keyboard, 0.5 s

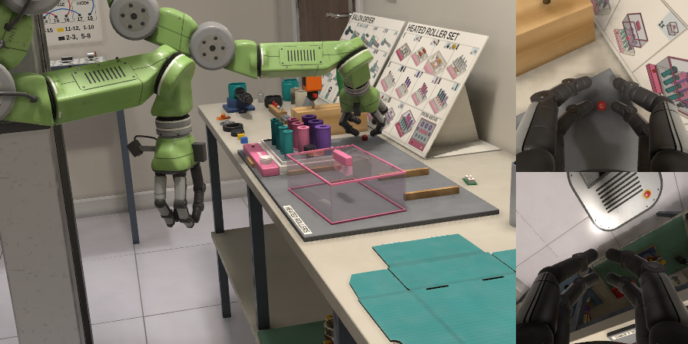R -159 428 1161, 0 100 0, 31 0 95, 9, tips 18 -12 147, 18 12 146, -18 12 146, -18 -13 147. L 241 420 1712, 20 77 61, 95 0 -31, 25, tips 18 21 146, 18 -21 147, -18 -21 146, -18 21 146. Base. Camera 1245, -2 29 96, 100 6 0

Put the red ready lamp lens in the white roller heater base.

L> f9 s1 x3 thumb 0 0 1 index 0 -1 0 middle 0 0 1 ring 0 0 1
